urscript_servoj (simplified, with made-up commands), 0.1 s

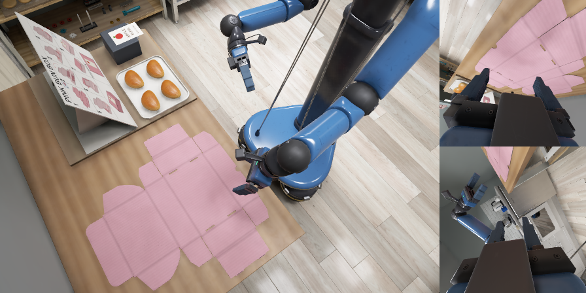R joints 12 -17 112 70 -82 25, 405 -71 1026, 36 88 -32, -38 -18 -91, 40. L joints 3 28 82 23 -97 123, 640 159 1036, 22 -38 -90, 86 50 0, 94. Torso joints 801. Base. Camera 921 353 1866, -31 -33 -89, -76 64 2
right: servoj([0.2037, -0.2907, 1.9513, 1.2243, -1.4287, 0.4384])
right: rq_move(148)
left: servoj([0.0547, 0.4861, 1.4367, 0.4063, -1.6961, 2.1425])
left: rq_move(0)
set_torso([0.801])
set_base([0.000, 0.000, 0.0000])

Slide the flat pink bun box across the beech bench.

right: servoj([0.2043, -0.2878, 1.9478, 1.2244, -1.4294, 0.4386])
left: servoj([0.0539, 0.4887, 1.4309, 0.4059, -1.6936, 2.1421])
set_base([0.011, 0.058, -0.0820])
